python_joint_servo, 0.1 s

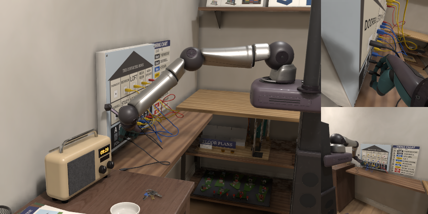R joints -15 93 37 43 86 -83 -14, 692 146 91, 43 -16 -89, -9 -99 14, 1, tips 17 35 106, 19 56 108, 7 46 63, -10 43 55, -22 42 50. Torso joints 865. Base. Camera 32 1565 624, 31 -92 -24, -95 -32 1
arm.servo_j([-0.255, 1.626, 0.645, 0.759, 1.497, -1.448, -0.238])
arm.gripper.move(0.001)
arm.move_thumb(0.017, 0.035, 0.106)
arm.move_index(0.019, 0.056, 0.108)
arm.move_middle(0.007, 0.046, 0.063)
arm.move_ring(-0.010, 0.043, 0.055)
arm.move_little(-0.022, 0.042, 0.050)
torso.move(0.865)
base.move(0.000, 0.000, 0.000)

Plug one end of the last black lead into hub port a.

arm.servo_j([-0.262, 1.636, 0.645, 0.728, 1.497, -1.446, -0.251])
arm.gripper.move(0.000)
arm.move_thumb(0.018, 0.045, 0.101)
arm.move_index(0.021, 0.046, 0.103)
arm.move_ring(-0.010, 0.044, 0.055)
